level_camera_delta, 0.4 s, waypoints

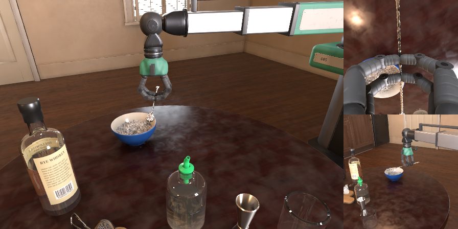R -63 330 732, -1 100 -2, 100 0 -3, 0, tips 18 -8 130, 18 7 130, -18 7 130, -18 -7 130. Camera 444, -1 47 88, 100 2 0

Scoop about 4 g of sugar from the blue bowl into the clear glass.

R540500455499493499500t500507496i500487491m500487491r500514491
